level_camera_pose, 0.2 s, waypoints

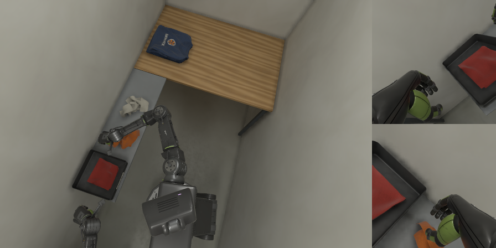R -425 1329 352, 0 100 0, -99 0 17, 32, tips 15 23 124, 21 70 125, 4 70 125, -13 71 122, -28 73 109. L -441 1230 -58, 0 100 0, 92 0 -40, 30, tips 15 -24 124, 21 -69 125, 4 -69 125, -13 -70 121, -28 -72 109. Base. Camera 1412, 7 93 35, 100 -7 0
R394832338500600500401500517032t500500500i500500500m500500500r500500500l500500500 L390808236500600500592500460030t500500500i500500500m500500500r500500500l500500500 B500500500

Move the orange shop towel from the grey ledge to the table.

R393836338500600500402500518032t500501500i500499500m500499500l501501500
